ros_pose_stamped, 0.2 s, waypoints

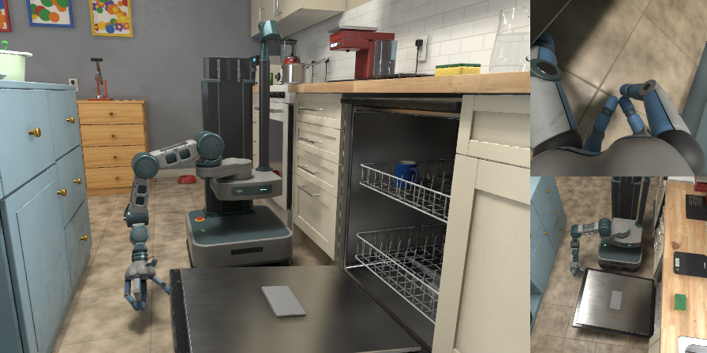R 392 -432 108, 59 0 -81, -14 -98 -10, 114, tips 0 -120 142, 16 0 158, 0 14 158, -13 0 158. Camera 1673 -325 869, -94 27 -22, 27 96 0
pose: {position: {x: 0.3925, y: -0.4315, z: 0.1081}, orientation: {x: -0.947, y: 0.082, z: -0.309, w: 0.027}}
gripper: {position: 0.1143}
thumb: {thumb_x: 0.0000, thumb_y: -0.1195, thumb_z: 0.1416}
index: {index_x: 0.0161, index_y: 0.0000, index_z: 0.1579}
middle: {middle_x: 0.0000, middle_y: 0.0137, middle_z: 0.1576}
ring: {ring_x: -0.0134, ring_y: 0.0000, ring_z: 0.1579}

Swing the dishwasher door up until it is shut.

pose: {position: {x: 0.4149, y: -0.4175, z: 0.1711}, orientation: {x: -0.946, y: 0.017, z: -0.315, w: 0.069}}
gripper: {position: 0.1218}
thumb: {thumb_x: 0.0000, thumb_y: -0.1275, thumb_z: 0.1346}
index: {index_x: 0.0168, index_y: 0.0000, index_z: 0.1579}
middle: {middle_x: 0.0000, middle_y: 0.0140, middle_z: 0.1580}
ring: {ring_x: -0.0134, ring_y: 0.0000, ring_z: 0.1580}
